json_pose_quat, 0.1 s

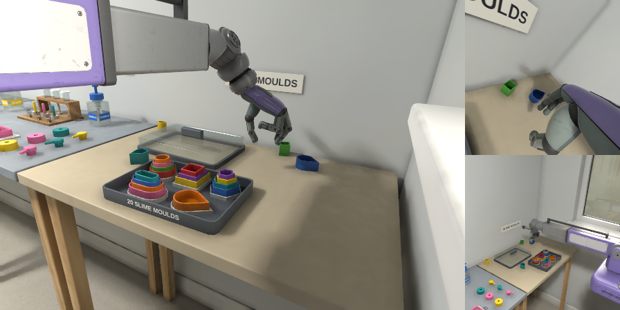R 790 -88 82, 7 3 -100, 44 -90 0, 39, tips 15 20 122, 24 75 123, 6 75 123, -8 31 77, -18 32 69. Base. Camera 182 -326 293, 82 44 -37, 49 -87 3
{"arm": {"position": [0.790, -0.088, 0.082], "rotation": [0.007, -0.974, -0.224, -0.036], "gripper": 0.039, "thumb": [0.015, 0.020, 0.122], "index": [0.024, 0.075, 0.123], "middle": [0.006, 0.075, 0.123], "ring": [-0.008, 0.031, 0.077], "little": [-0.018, 0.032, 0.069]}, "base": [0.000, 0.000, 0.000]}

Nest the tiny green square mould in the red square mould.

{"arm": {"position": [0.858, -0.094, 0.082], "rotation": [0.006, -0.978, -0.203, -0.051], "gripper": 0.040, "index": [0.024, 0.074, 0.123], "middle": [0.006, 0.074, 0.123], "little": [-0.018, 0.032, 0.071]}}
